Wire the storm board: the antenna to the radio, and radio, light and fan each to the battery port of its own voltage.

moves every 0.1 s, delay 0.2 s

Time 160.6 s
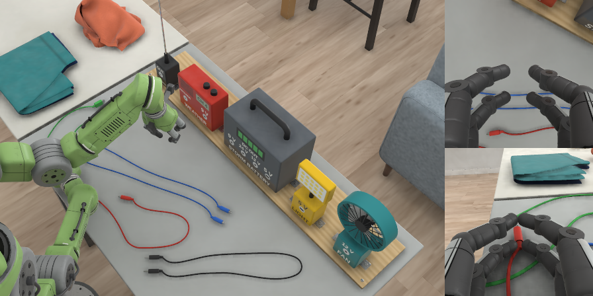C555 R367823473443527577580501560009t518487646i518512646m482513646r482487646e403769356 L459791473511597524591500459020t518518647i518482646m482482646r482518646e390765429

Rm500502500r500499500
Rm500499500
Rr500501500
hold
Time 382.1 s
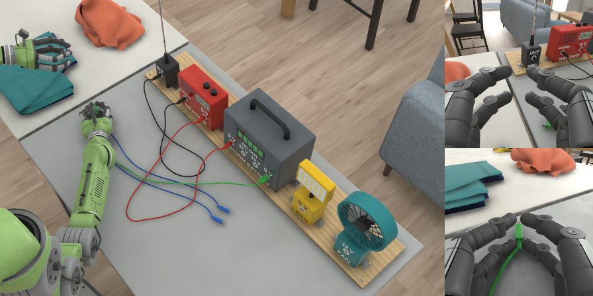C555 R394823519476527593597500524000t518492647i518508647m482510647r482490647e408792384 L376781541591528532534500406015t518516647i518484647m482484646r482516647e329762444

Rt500506500i500493499
Rt500504498i500493497m500493498r500507498
Rt500511494i500482491m500482493r500518493
Rt500519489i500471483m500472486r500528486
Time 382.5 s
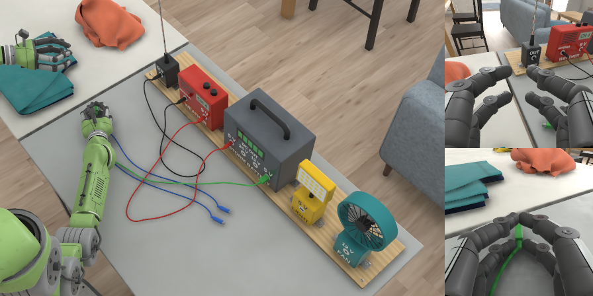C555 R394823519476527593597500524000t518495648i518507649m482511647r482489647e408792384 L376781541591528532534500406015t518516647i518484647m482484646r482516647e329762444

Rt500524485i500465477m500466479r500534479
Rm500466479
Rt500523486
R501495498
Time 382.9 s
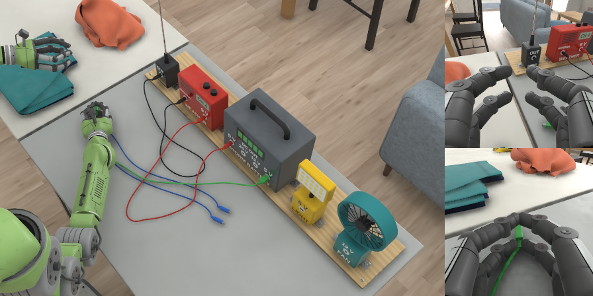C555 R394823519476527593597500524000t518496647i518505648m482509647r482492647e408792384 L376781541591528532534500406015t518516647i518484647m482484646r482516647e329762444

R501483498
R504471496
R514464488
R525464478
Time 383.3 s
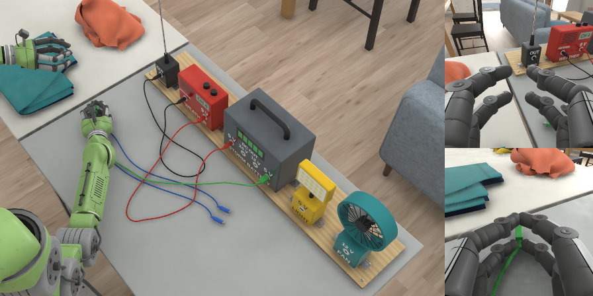C555 R394820518476527593597500524000t518496647i518505648m482509647r482492646e408792383 L376781541591528532534500406015t518516647i518484647m482484646r482516647e329762444

R534472472
R539481468
R542488466
R542492466
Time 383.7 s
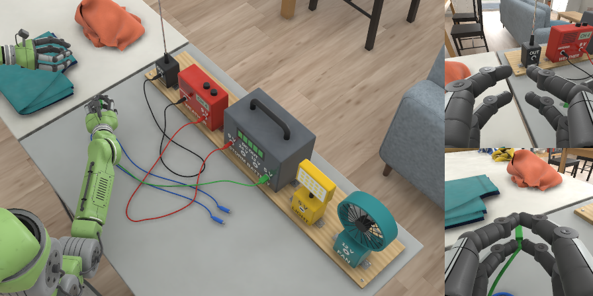C555 R406805509477528593597500524000t518496647i518505648m482509647r482492646e412792372 L376781541591528532533500406015t518516647i518484647m482484646r482516647e329762444

R542496466
R543498466
R543501465
R543502465
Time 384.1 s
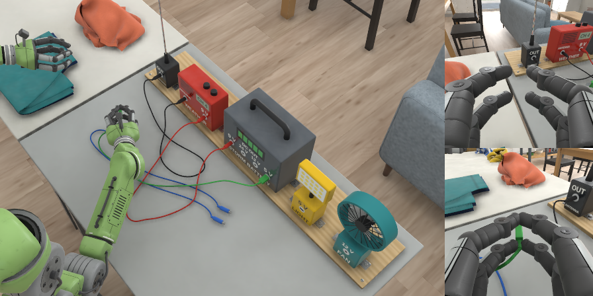C555 R425802495477528593597500524000t518496647i518505648m482509647r482492646e415794363 L376781541591528532534500406015t518516647i518484647m482484646r482516647e329762444

R543502465
R542502465501502502500
R540503466502505508500
R539503467504507513500
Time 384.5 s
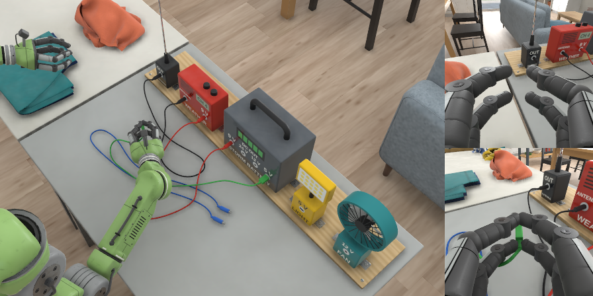C555 R441803482476527593597500524000t518496647i518505648m482509647r482492646e416795358 L376781541591528532534500406015t518516647i518484647m482484646r482516647e329762444

R537503469505508515500
R535503470505509516500
R533502469505509516500
R531503468505509516500
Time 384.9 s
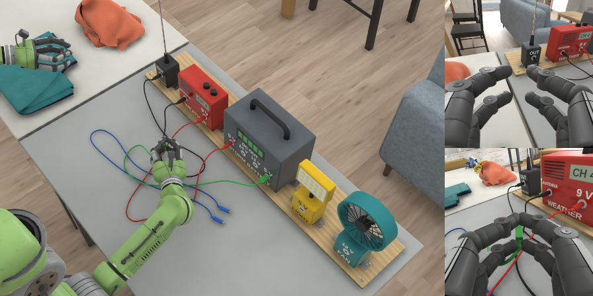C555 R458804468481519596598515516000t518496647i518505648m482509647r482492646e416796353 L376781541591528532534500406015t518516647i518484647m482484646r482516647e329762444

R529503466506510516500
R528502465506510516500
R526501463505509516500
R524501462505509516500
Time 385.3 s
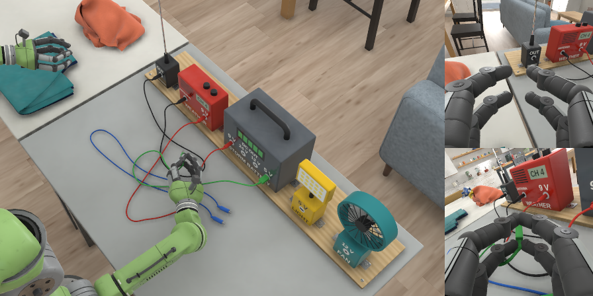C555 R474805452493507600591541503000t518496647i518505648m482509647r482492646e414798347 L377781541591528532534500406015t518516647i518484647m482484646r482516647e329762444

R522501462505510516500
R521501462505509515500
R521501461505509515500
R521501461505509516500
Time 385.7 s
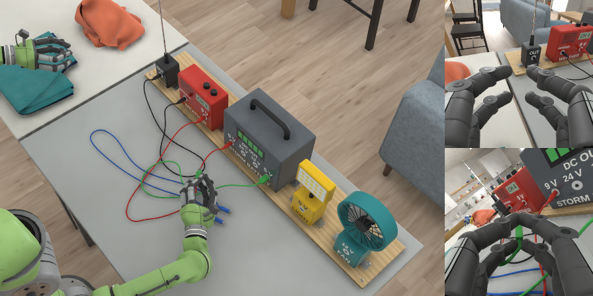C555 R485805436506500600578562495000t518496647i518505648m482509647r482492646e410798345 L377781541591528532534500406015t518516647i518484647m482484646r482516647e329762444

R521500461505509516500
R522501461505510516500
R523502462505510516500
R525502464505509516500
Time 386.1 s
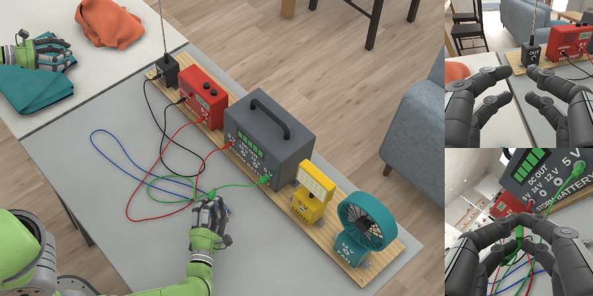C555 R494806421518496598563577491000t518496647i518505648m482509647r482492646e408798344 L377781541591528532534500406015t518516647i518484647m482484646r482516647e329762444

R529503468505509516500
R533505472505509516500
R536507478505510516500
R539509485505510516500
